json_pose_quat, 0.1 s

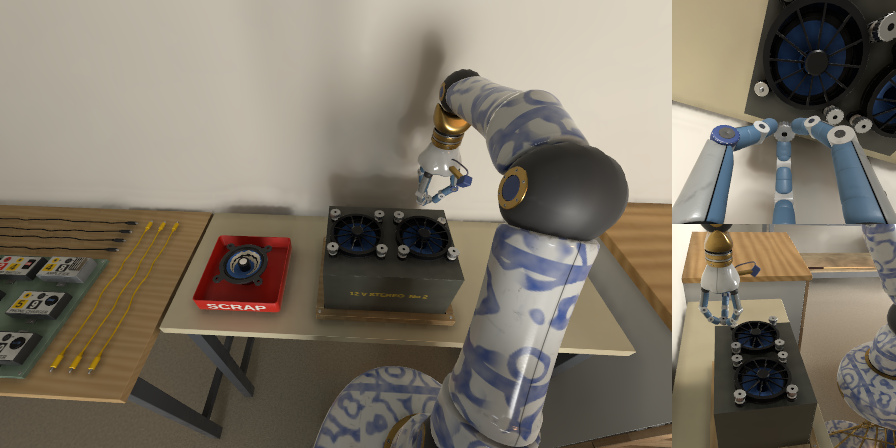R 563 -42 245, 0 1 -100, 19 98 1, 19, tips 0 -17 146, 15 9 146, -16 9 146. Base. Camera 20 155 711, 69 4 -73, 5 -100 0
{"arm": {"position": [0.563, -0.042, 0.245], "rotation": [0.002, 0.093, 0.996, 0.003], "gripper": 0.019, "thumb": [0.000, -0.017, 0.146], "index": [0.015, 0.009, 0.146], "middle": [-0.016, 0.009, 0.146]}, "base": [0.000, 0.000, 0.000]}

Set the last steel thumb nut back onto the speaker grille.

{"arm": {"position": [0.551, -0.062, 0.245], "rotation": [0.001, -0.121, 0.993, 0.001], "gripper": 0.004, "thumb": [0.000, -0.007, 0.142], "index": [0.003, 0.002, 0.140], "middle": [-0.004, 0.002, 0.140]}}
